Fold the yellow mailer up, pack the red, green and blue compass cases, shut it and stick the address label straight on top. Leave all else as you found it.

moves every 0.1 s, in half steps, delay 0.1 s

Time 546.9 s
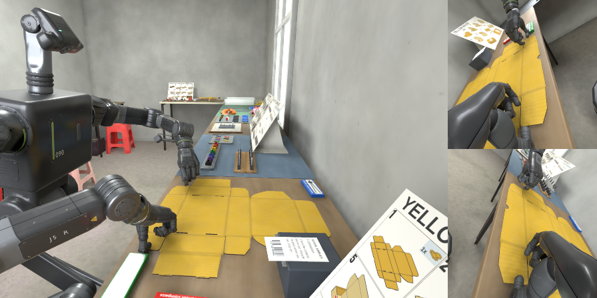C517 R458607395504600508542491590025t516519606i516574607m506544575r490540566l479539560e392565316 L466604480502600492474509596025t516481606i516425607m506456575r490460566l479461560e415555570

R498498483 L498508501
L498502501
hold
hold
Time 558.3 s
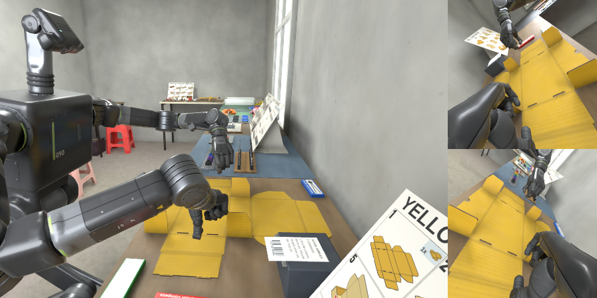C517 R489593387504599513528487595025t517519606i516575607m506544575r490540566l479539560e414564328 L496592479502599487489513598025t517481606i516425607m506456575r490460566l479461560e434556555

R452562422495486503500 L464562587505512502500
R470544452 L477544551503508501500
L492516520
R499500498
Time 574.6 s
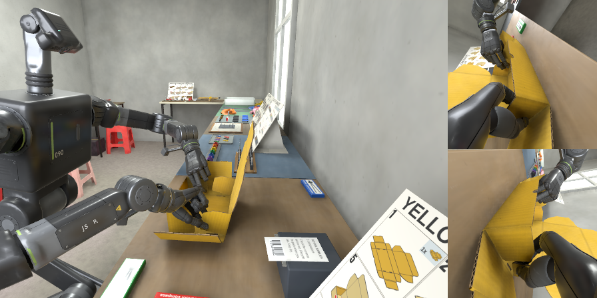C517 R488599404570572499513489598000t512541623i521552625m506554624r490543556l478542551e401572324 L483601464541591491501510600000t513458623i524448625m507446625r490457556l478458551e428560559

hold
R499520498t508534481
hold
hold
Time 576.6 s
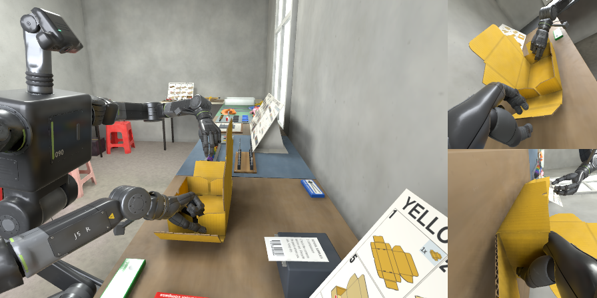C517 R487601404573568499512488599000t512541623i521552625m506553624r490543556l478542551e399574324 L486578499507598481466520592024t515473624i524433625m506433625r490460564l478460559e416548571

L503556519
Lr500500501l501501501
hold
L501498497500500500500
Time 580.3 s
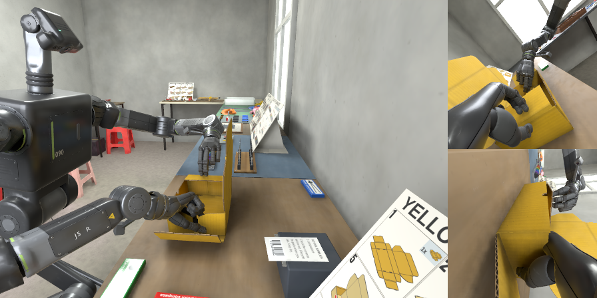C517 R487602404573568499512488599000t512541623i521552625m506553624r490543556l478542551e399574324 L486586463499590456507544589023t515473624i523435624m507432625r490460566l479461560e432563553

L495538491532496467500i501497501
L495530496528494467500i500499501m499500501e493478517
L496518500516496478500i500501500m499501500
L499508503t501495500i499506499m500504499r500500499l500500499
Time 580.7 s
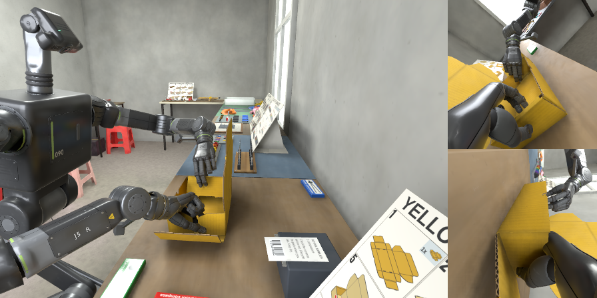C517 R487602404573568499512488599000t512541623i521552625m506553624r490543556l478542551e399574324 L485593462520594474513524596029t515474624i524429626m506430626r490460566l479461560e432561555

L501504502t501493499i499507498m500504498r500500497l500500497
Lm500504498
Lt501492498i499506499m500503499r500500497l501500497
Lr500500497l501499497
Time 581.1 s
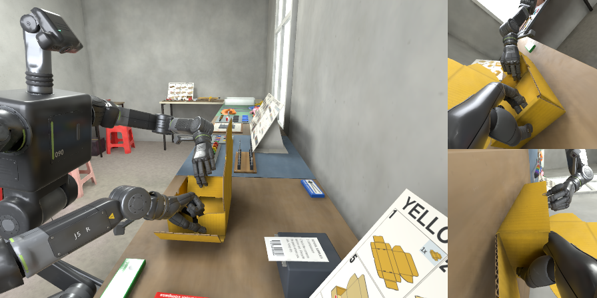C517 R487602404573568499512488599000t512541623i521552625m506553624r490543556l478542551e399574324 L485593462522594475513523596024t515472624i524432626m506434625r490460563l479461557e431560556

L500508500502498499500t501490497i499507498m500503499
L501516502504498495500t501489497i499508498m500504499r500499499l500499499
L501516502t502489497m500504499
Lt502490498i499507499m500504499
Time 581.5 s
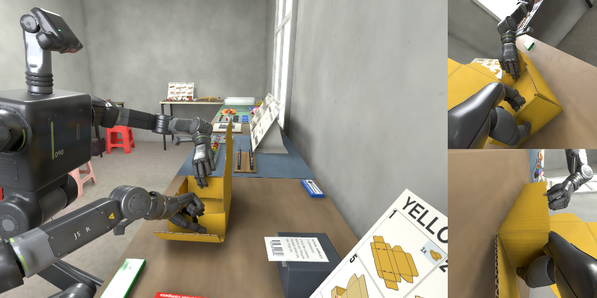C517 R487602404573568499512488599000t512541623i521552625m506553624r490543556l478542551e399574324 L485595463524594477512521597017t514468623i523435625m506436624r490460561l479460555e431560556

L503508501492502502500t502490498m500504499
L501508502480506501500t502489498i499506499m500504499
L502508504472508503500t502488497i499507498m499505499r500499499
L502508504470508502500t503487496i499509497m499507498
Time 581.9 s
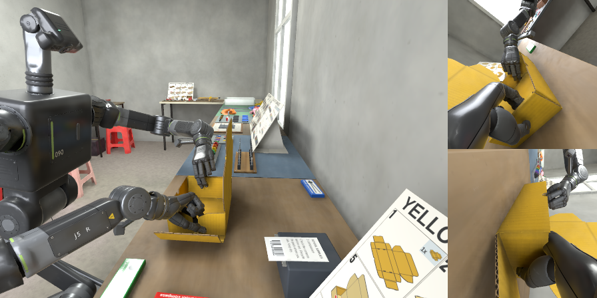C517 R487602404573568499512488599000t512541623i521552625m506553624r490543556l478542551e399574324 L485595463523592468515530594014t514466623i523436625m506437624r490459561l479460555e429562557

L502508504470508502500t503487496l500500499
L503510501474508502500t503486495i499511496m500509496
L502508499483504502500
Lt503486496i499513496m500511495r499500499
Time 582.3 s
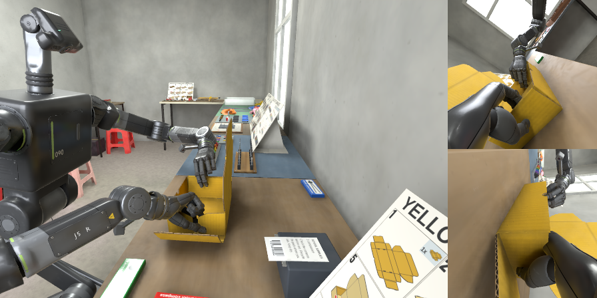C517 R487602404573568499512488599000t512541623i521552625m506553624r490543556l478542551e399574324 L486596464519584450519547586013t514463622i524435625m506436625r490459560l479460554e425569557

L499506494504500500500
L500506491513498500500t503485495i498515495m499513494l500499499
L500506491518496500500t503484495r500499499
L500506491521494500500t504482494m499513494e515474503
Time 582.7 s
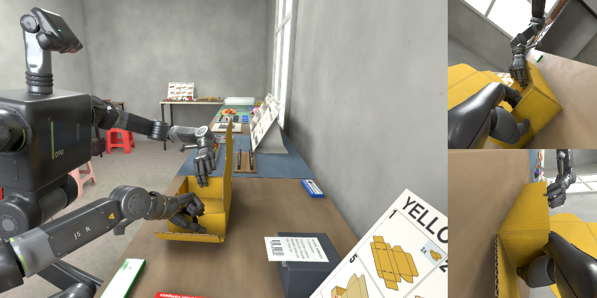C517 R487602404573568499512488599000t512541623i521552625m506553624r490543556l478542551e399574324 L486596464521586454518543589013t514464622i524435625m506436625r490459559l478459553e425568557

L500508491522494499500e518472500
L500508491521494500500t504479492i498515495m500513494r500500499
L500508491521494500500t504478491l500500499
L500508491521496500500t504476490i497515494
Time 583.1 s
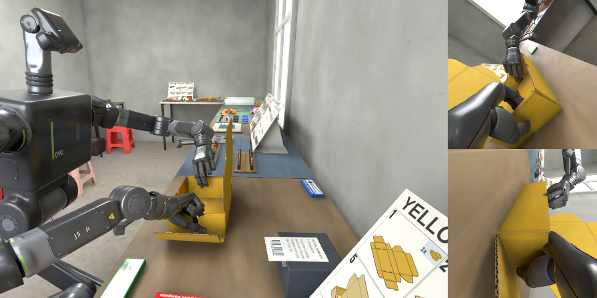C517 R487602404573568499512488599000t512541623i521552625m506553624r490543556l478542551e399574324 L485595463523592468514529595012t514465623i524437625m506438624r490458558l478459553e429563557

L501510493515498499500t505474489m499513494
L500510496507498501500
L501510497t505471487i498515495r500499499
Lt505470486l501499499
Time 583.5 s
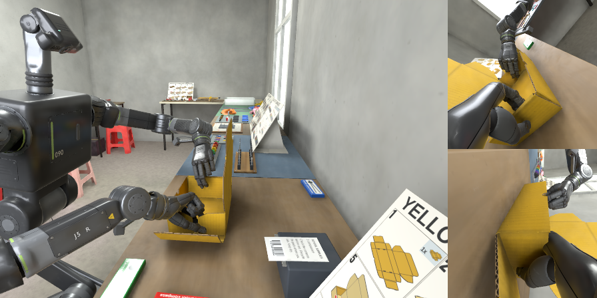C517 R487602404573568499512488599000t512541623i521552625m506553624r490543556l478542551e399574324 L485595463524594477512521597012t514466623i523438624m506439623r490458558l478459552e431560556

hold
L501516497t505477491i499512496m499509497r500500499
L501522497t504482493i499509497m499506498l500500499
L501528497t504486495i499507498m500505499
L500536496t502487496i499506499m500504499
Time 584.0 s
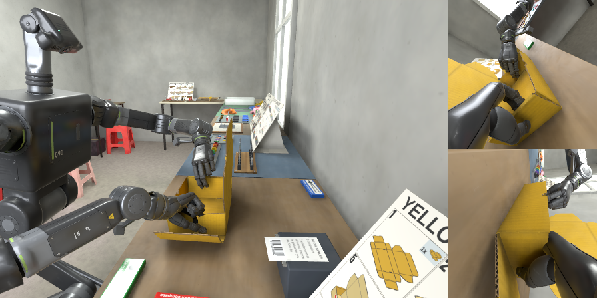C517 R487602404573568499512488599000t512541623i521552625m506553624r490543556l478542551e399574324 L485595463525594476512522597013t514466623i523438624m506438624r490457556l478458551e431560557

L502540495t502489497i499505499
L502538495t503490497m500504498
L501530497m500504499
Lt503489497i500506498
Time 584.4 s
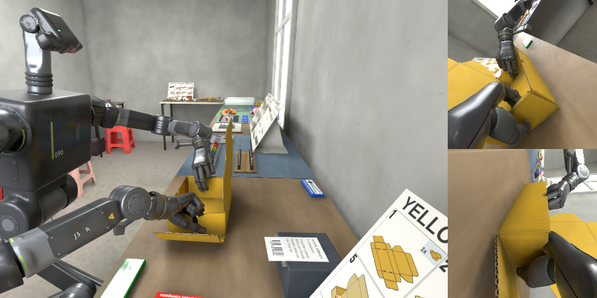C517 R487602404573568499512488599000t512541623i521552625m506553624r490543556l478542551e399574324 L485598463525594476512522597017t513468623i523436625m506437624r490457556l478458551e431561556

Lt503490498
Lm500504499
Lt503488497m500505498
L500516500t504477492i498512497m500510496r500500501l501500501
L500508500t506466485i497518494m499515494
L500498500
L500490500m499516493
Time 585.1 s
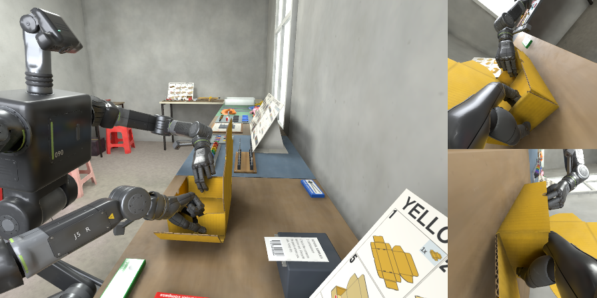C517 R487602404573568499512488599000t512541623i521552625m506553624r490543556l478542551e399574324 L485598463525594477512521597016t513468623i523436625m506436624r490457557l479458551e431561556

L501488502492504502500r500500499
L500488504480506501500l500500499
L501494506471508502500
L502498508467508502500
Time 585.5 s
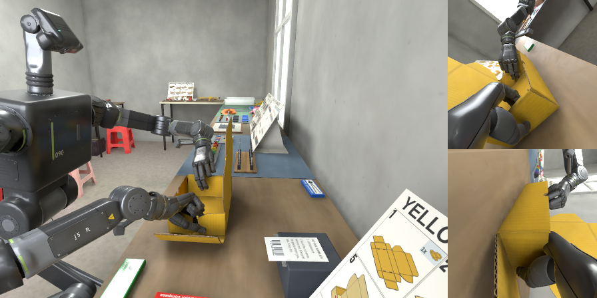C517 R487602404573568499512488599000t512541623i521552626m506553624r490543556l478542551e399574324 L485597463523593471514527595015t513467623i523436625m505437625r490457557l479458551e430563557

L502500508470508502500
L503502505474506502500e484524499
L501500502482504500500
hold
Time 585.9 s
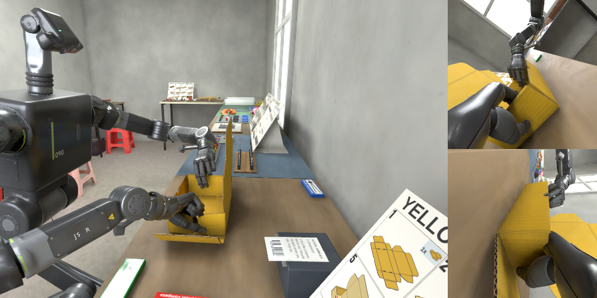C517 R487602404573568499512488599000t512541623i521552626m506553624r490543556l478542551e398574324 L486597464520585452519545587012t514465623i522438625m506438625r490457557l478458551e426569557

L498498496503498501500t504471486m500515492
L499498494513496502500
L499498494519496501500
L499500494521494500500t504468485i498517493m499517491
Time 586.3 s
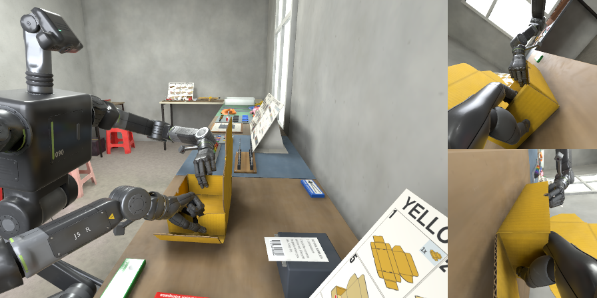C517 R487602404573568499512488599000t512541623i521552626m506553624r490543556l478542551e398574324 L486596464521586453518544588010t514464623i522439625m507439624r490457556l478458551e426568557

L498502492521494500500
L498502492521496500500
L498502492523496501500
L498502492523496501500
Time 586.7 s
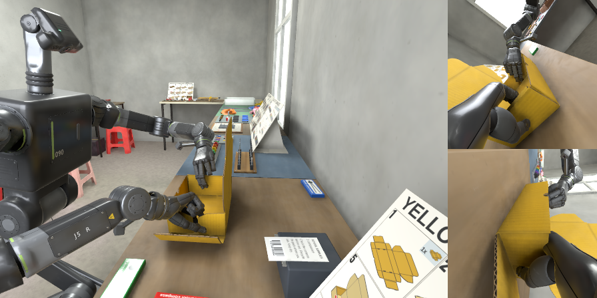C517 R487602404573568499512488599000t512541623i521552626m506553624r490543556l478542551e399574324 L486596463524591466514531594009t515464623i522440624m508440624r490458554l478458550e428563557

L499500494516496501500
Lt503468484i499514495m497514493r499499501
hold
hold
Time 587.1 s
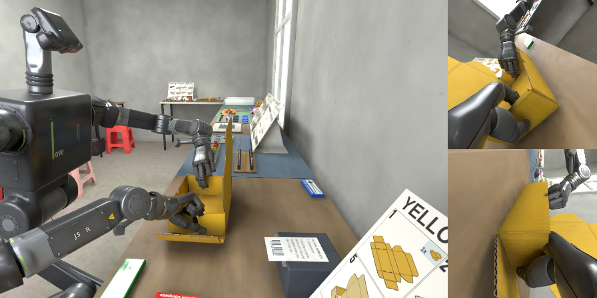C517 R487602404573568499512488599000t512541623i521552626m506553624r490543556l478542551e399574324 L486596463525594476512521597007t514464623i522442624m507442623r490457555l478458551e431560557

L498508496t502471486i498511496m499512494
L498514496t501477491i499507498m500509496
L500518496t501481493i499504498m500506497
L499520494t500484494i500503499m500505498
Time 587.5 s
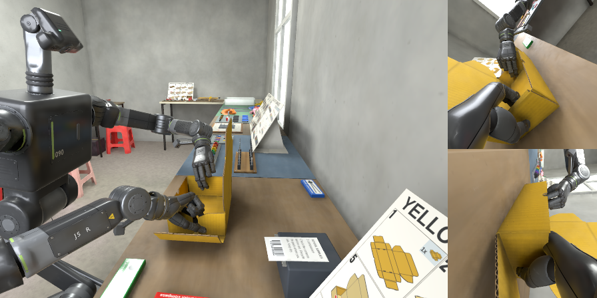C517 R487602404573568499512488599000t512541623i521552625m506553624r490543556l478542551e399574324 L486597463525594476512521597007t514464623i523443624m506442623r490457556l478458551e430561557

L499524494t500486495i500502499m499504498
L500528496t499487496i500501500m500503499
L500530496t503487496i499503499m500502499
Lt502488496
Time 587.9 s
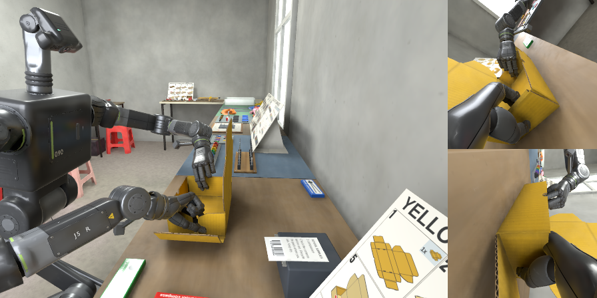C517 R487602404573568499512488599000t512541623i521552626m506553624r490543556l478542551e399574324 L486598463526593476512522597008t514466624i524442624m506442623r490456555l478458550e430561556

L498528496503502505500i499502499
Lt502489497m500501500
hold
Lt502486496i500504499m500503499l500500501
L497520495t503475490i499509497m499508496r500501502
L495512496t505466483i498514494m499513493
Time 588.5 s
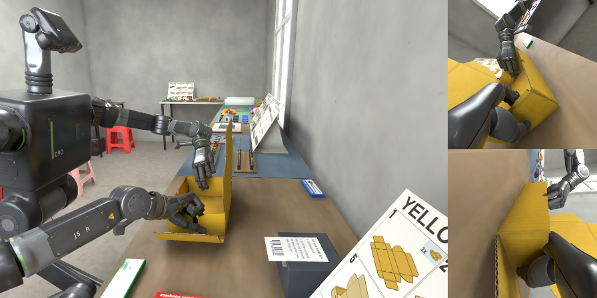C517 R487602404573568499512488599000t512541623i521552625m506553624r490543556l478542551e399574324 L486598463526593476512522597008t515466624i523443624m506442624r490456555l478458551e430561556

L497502495t505466483r500500501
L498496496500502504500t505466483i497515494m499514494e504492500
L497492499490504503500
L498492501479506502500t505466483i498512495m499511494
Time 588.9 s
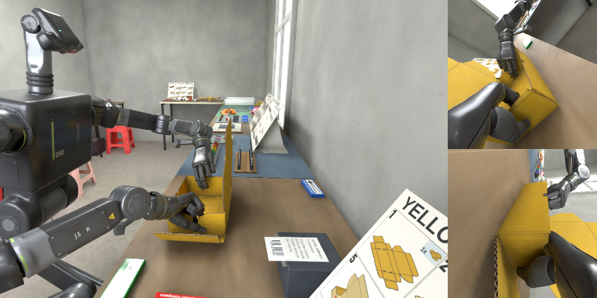C517 R487602404573568499512488599000t512541623i521552626m506553624r490543556l478542551e399574324 L485597463524594475513522597004t514464623i522445623m506445623r490456556l478458551e431560557

L499496503471508504500
L500500504468508503500
L499504503470508502500
L498504501476508501500t505468484i497515493m499514492r500500499
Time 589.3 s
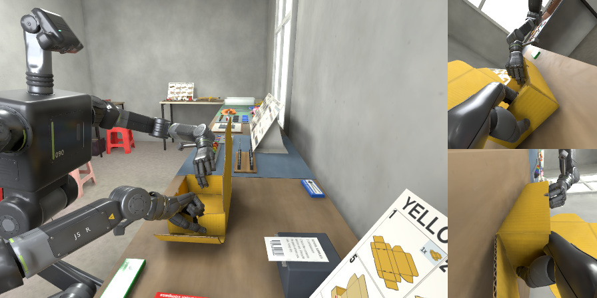C517 R487602404573568499512488599000t512541623i521552626m506553624r490543556l478542551e399574324 L485596464521587456517541590004t514463623i523443624m507443624r490457557l478458551e427565558

L500500500485506501500
L499496498
L498494496502500499500
L497496495511498499500
